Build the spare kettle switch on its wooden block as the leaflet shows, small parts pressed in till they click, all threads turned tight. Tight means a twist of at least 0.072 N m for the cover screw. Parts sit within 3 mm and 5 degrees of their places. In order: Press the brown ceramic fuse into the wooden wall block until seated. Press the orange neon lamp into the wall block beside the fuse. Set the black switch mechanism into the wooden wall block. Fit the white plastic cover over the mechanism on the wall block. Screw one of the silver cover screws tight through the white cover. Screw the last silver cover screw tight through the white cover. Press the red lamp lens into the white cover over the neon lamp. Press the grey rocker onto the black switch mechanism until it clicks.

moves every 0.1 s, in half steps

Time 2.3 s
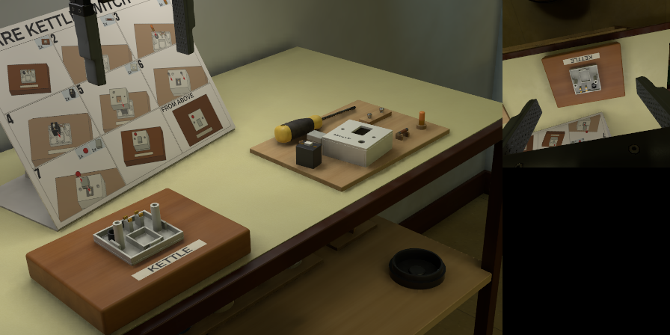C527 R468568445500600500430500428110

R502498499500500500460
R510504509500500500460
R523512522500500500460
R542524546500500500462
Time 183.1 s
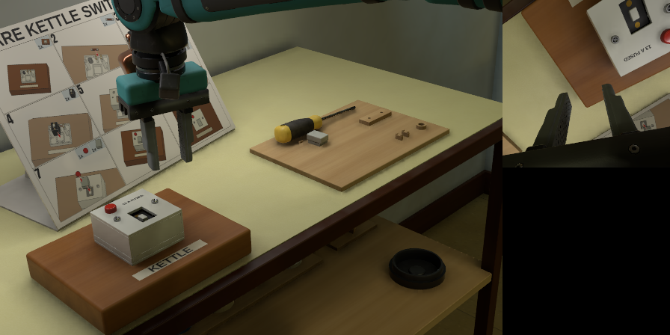C527 R469618487500600500411499454037

R602520612502482500500
R602522612502480499500
R602526612502480499500
R600526611500480498500
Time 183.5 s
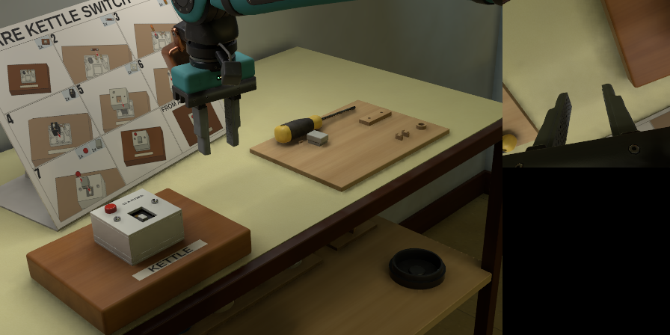C527 R484621505500600500417500445037

R600528611500482500500
R600526611502482500500
R600528611502482500500
R600528611502480499500
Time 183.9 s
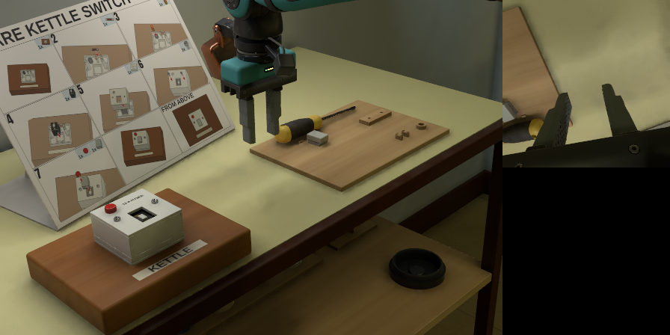C527 R498625520499600500422499437037

R601528609500480498500
R599528609500480498500
R592528601500482498500
R583526591502486499500
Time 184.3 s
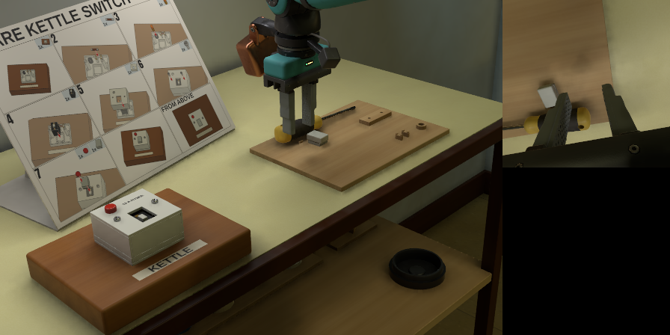C527 R513630538500600499429499429037

R565522570502488499500
R549518551
R529510532
R517504516
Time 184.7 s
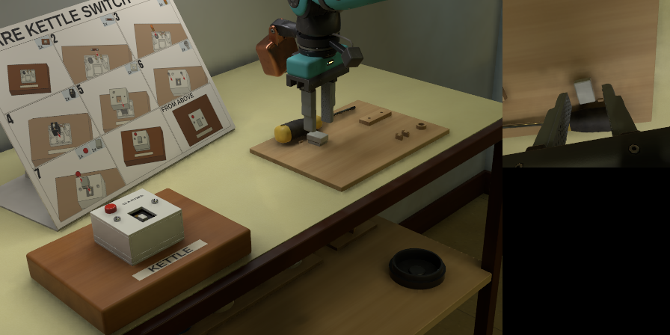C527 R523634548500600500433500426037

R507500506
hold
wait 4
R499496496
R497496495
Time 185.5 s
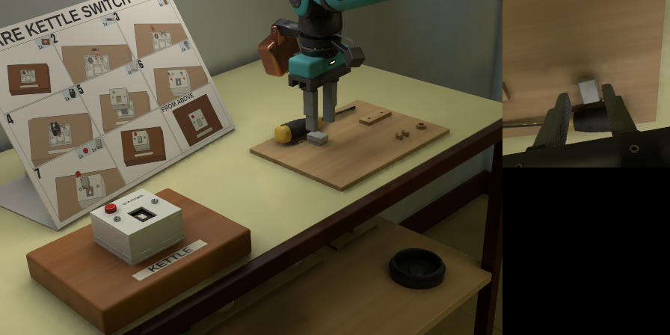C527 R523634549500600500433500426037

hold
hold
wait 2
R501506496500498500500
R501516496500496500500
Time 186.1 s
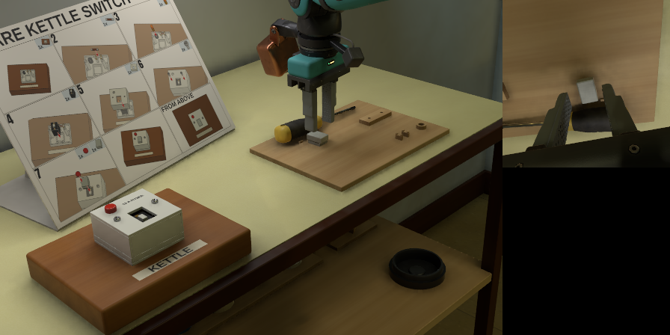C527 R523634549500600500433500426037

R500522498
R499524498
R499520498
R499518496
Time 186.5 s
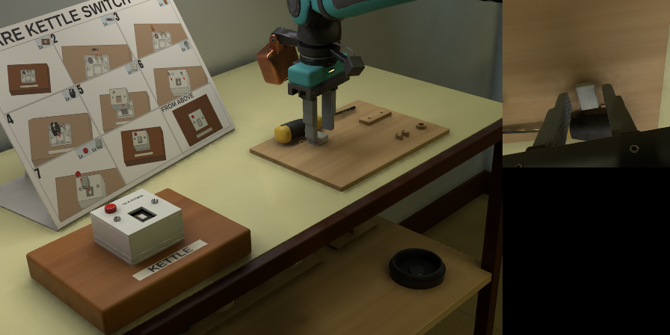C527 R523638548500600500434500425037

hold
R500504498
hold
hold
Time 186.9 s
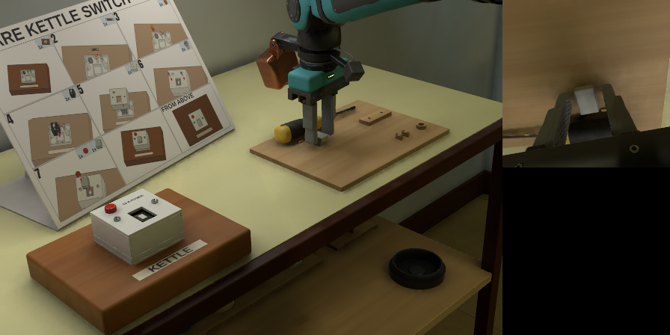C527 R523640548500600500434500425037

R500498498500500500463
hold
hold
hold
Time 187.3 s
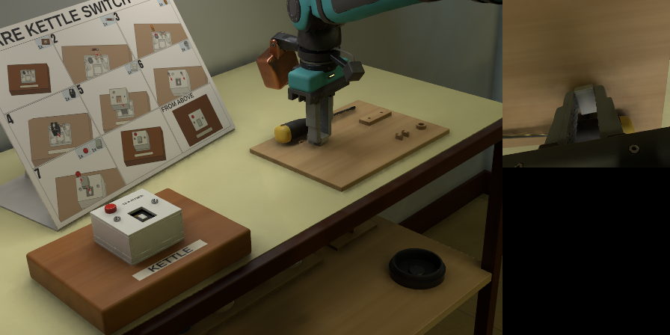C527 R523640548500600500434500425021

R500496498
R500490498
R497482495
R487470478
R472460456
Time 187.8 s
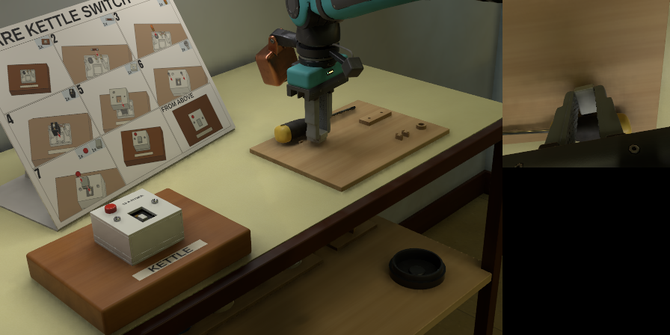C527 R522637547500600500434500425021

R452452428500502500500
R435448406
R422450390500504502500
R418454383
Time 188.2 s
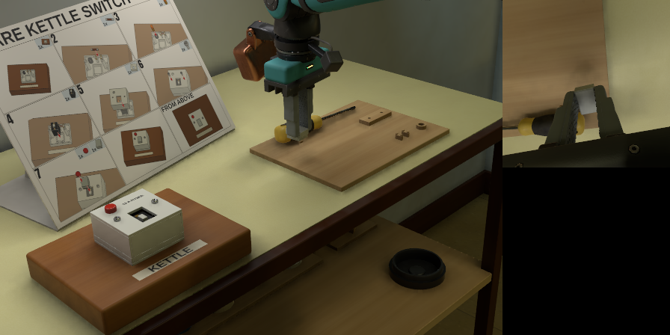C527 R512630533500600500433500426021

R418458381500504502500
R418460381
R416460380500504500500
R416462380
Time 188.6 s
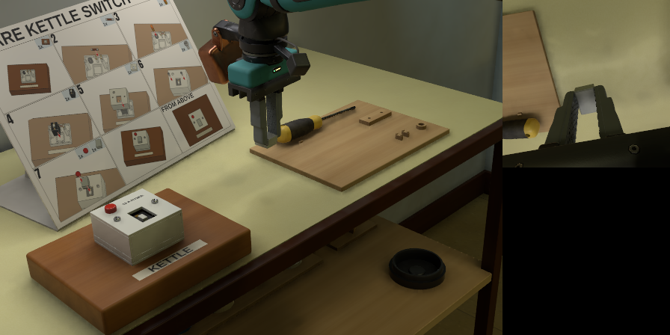C527 R499624515500600501432501427021

R417464378
R417466378498504501500
R415468378
R415468378500504502500
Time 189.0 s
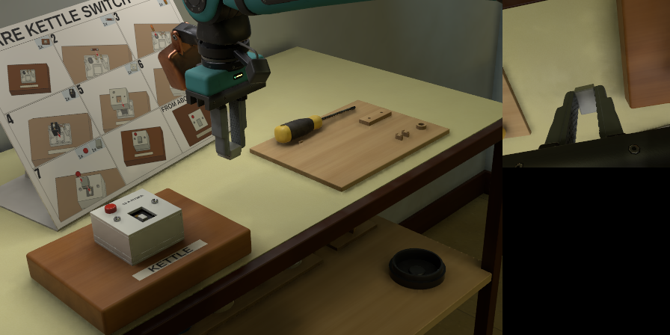C527 R487619498500600500431500428021

R415472378
R415476378500504500500
R417480378
R418488383498504501500
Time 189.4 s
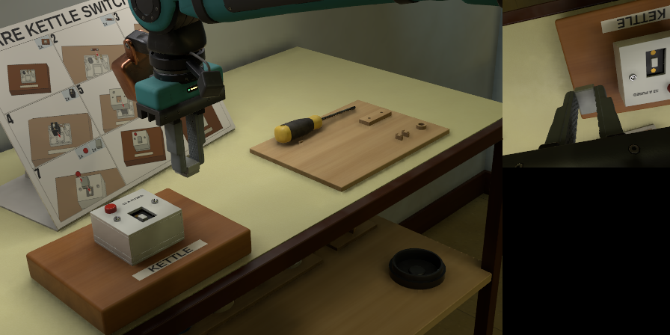C527 R472615477500600501429501429021

R426496393
R434506407
R451512430
R467516451500502500500
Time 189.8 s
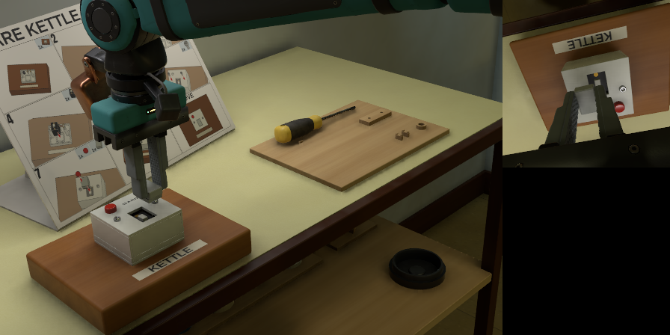C527 R462616464500600500429500430021

R482510473
hold
R499500496
hold
hold
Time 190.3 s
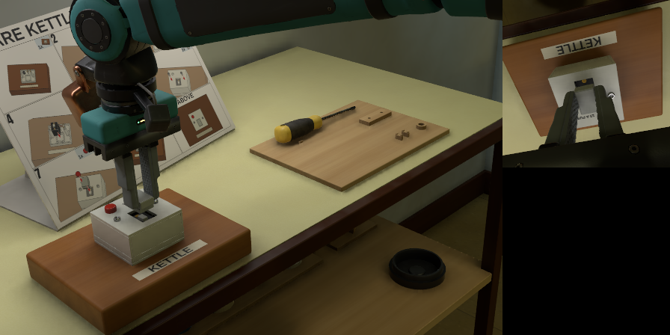C527 R460618460500600500428500430021

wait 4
R503498503
hold
hold
hold
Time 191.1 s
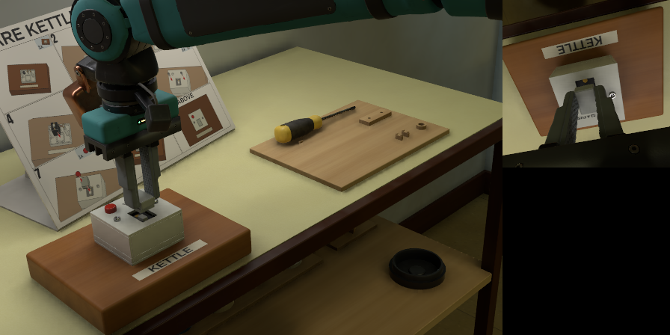C527 R460618460500600500428500430021

hold
R502500499
R502504499
R502508500
R502510500
R502512500
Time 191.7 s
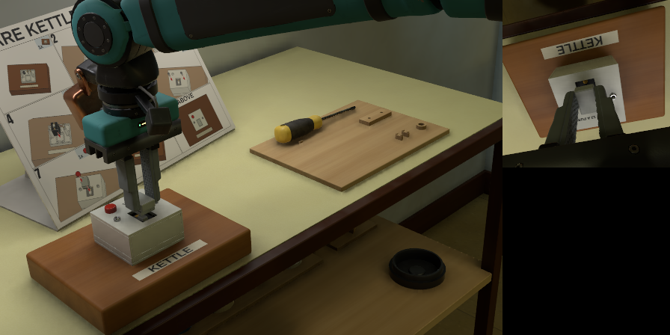C527 R460619461500600500428500430021

R502510499
R502508499504500501500
R501504496512500501500
R501502494514500501500
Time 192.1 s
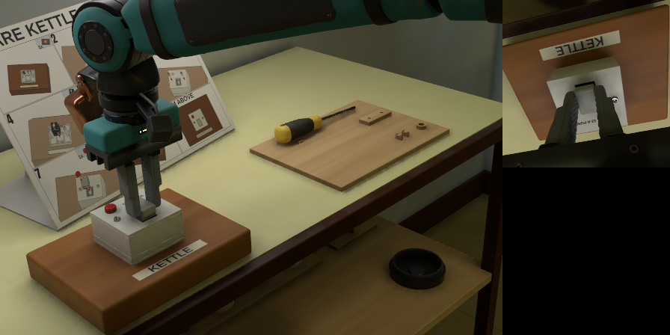C527 R460621461500600501428501430021

R501500494
R502500499506500500500
R501502502
R501502504
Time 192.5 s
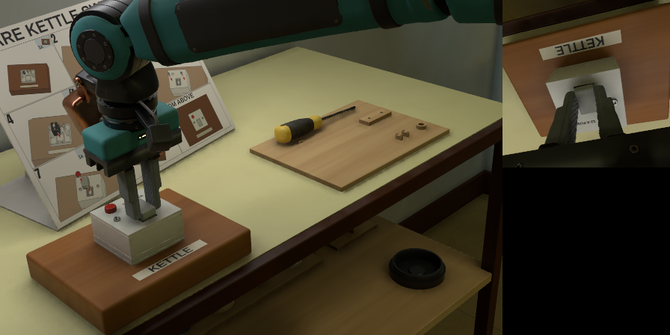C527 R460621460500600507428505431021

R502500507
R502500507498500501500
R503500503494500500500
R502500500490500500500
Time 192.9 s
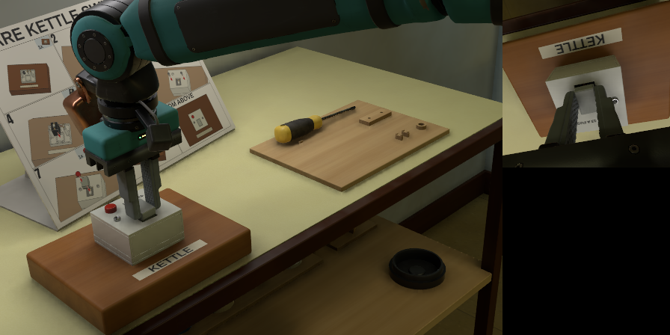C527 R460622461500600506428504431021

R502500499490500500500
R502500499490500500500
R503500497
R503500497
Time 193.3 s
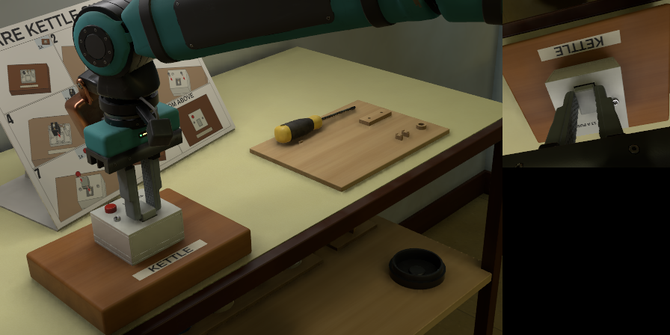C527 R460622461500600500428500431021

R502500499
R502500500
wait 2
R502504500
R502508500
R502514500
R502518500
R502522500
R502526500
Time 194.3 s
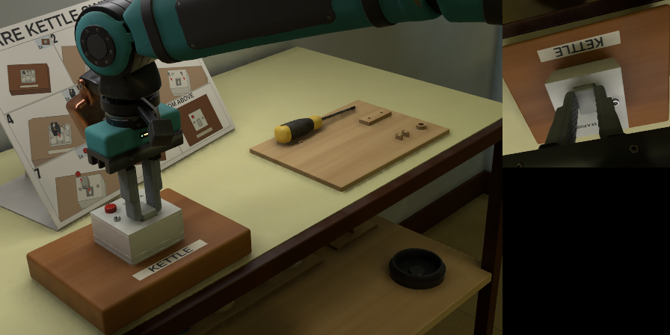C527 R460622461499600500428500431021

R502530500
R502532499
R502532500
R502530500
R502524500
R502516500
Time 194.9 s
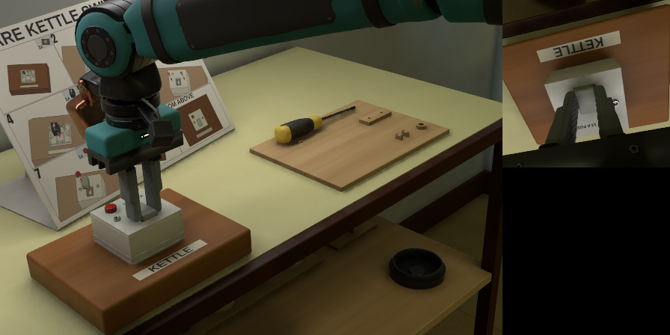C527 R460623461499600500428499431021

R502508500
R502500499
hold
hold
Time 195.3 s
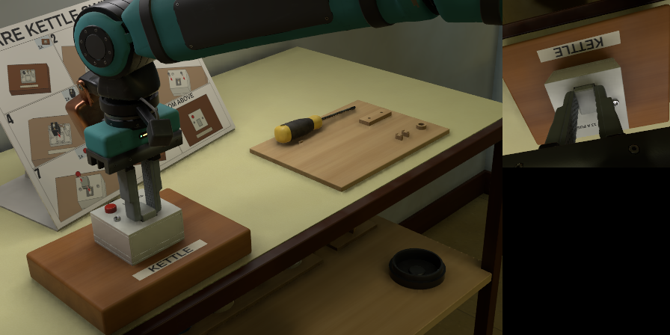C527 R460623461500600500428500431021

hold
R502496499
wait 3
R502498499500500500510
R502498500500500500509
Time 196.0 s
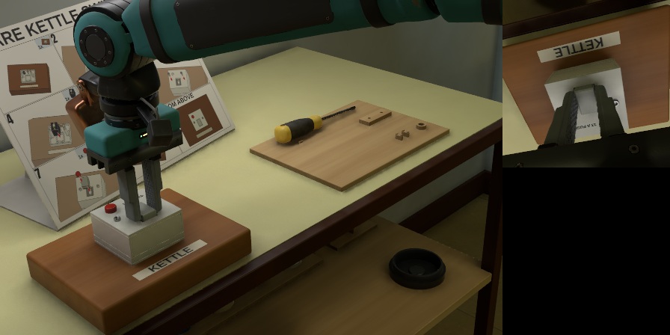C527 R460623460500600500428500431030

hold
hold
R502496499
R504476499
R507450498
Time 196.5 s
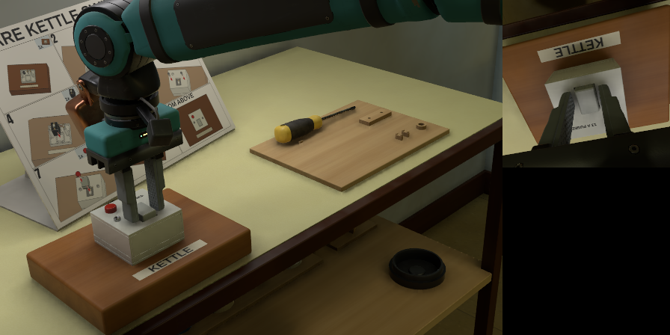C527 R460623460500600500428500431030

R526420488
R550402473
R569402463
R576416459
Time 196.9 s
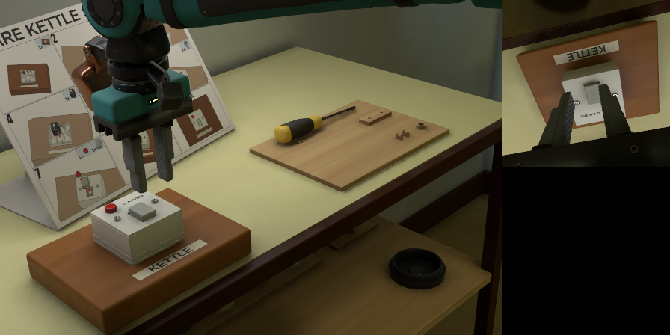C527 R464611458500600500428500431030

R566438465
R552458472
R531476481
R517488490
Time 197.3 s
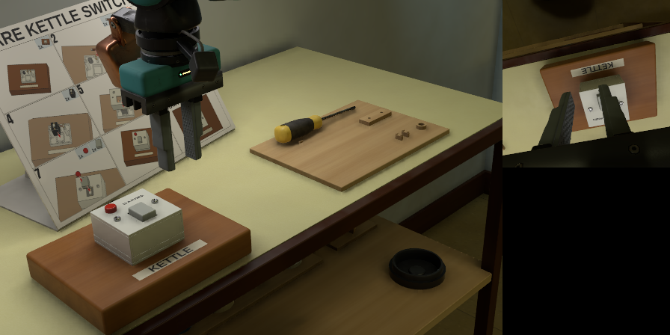C527 R475601453500600500428500431030

hold
hold
hold
hold
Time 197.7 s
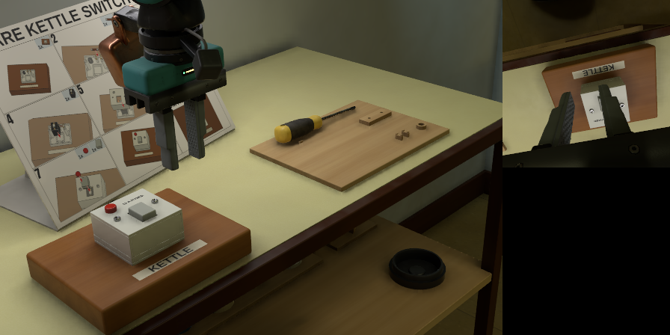C527 R475601452500600500428500431030

hold
hold
hold
hold
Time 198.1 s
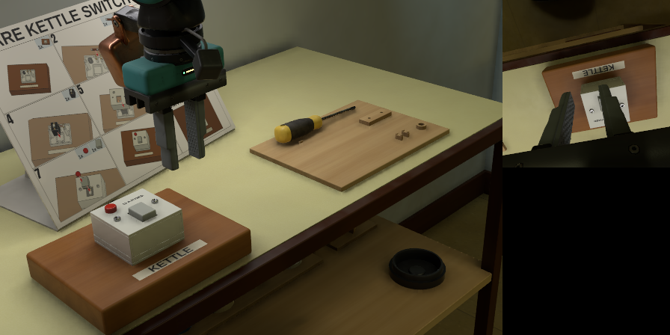C527 R475600452500600500428500431030

done
